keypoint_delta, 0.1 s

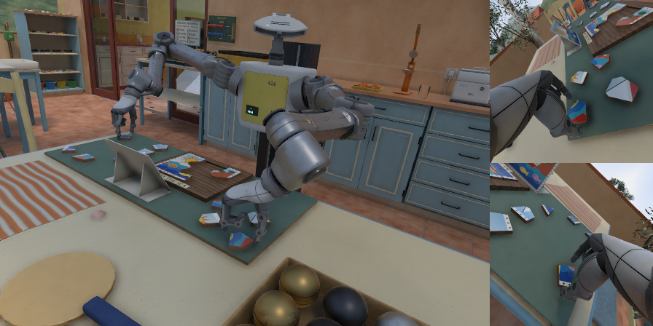R -460 402 1240, -1 100 -2, -40 -2 -92, 40, tips 12 12 134, 16 89 136, 7 47 80, -11 43 71. L 24 398 583, -2 100 1, 93 3 -37, 41, tips 12 -12 134, 16 -90 136, 7 -47 80, -11 -43 71. Base. Camera 444, 3 37 93, 100 -8 0

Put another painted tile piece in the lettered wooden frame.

R501508499503500504499500496t500500500i499500500m500500500r500500500 L500500500504500498495500502t500500500i500500500m500500500r500500500 B500500500
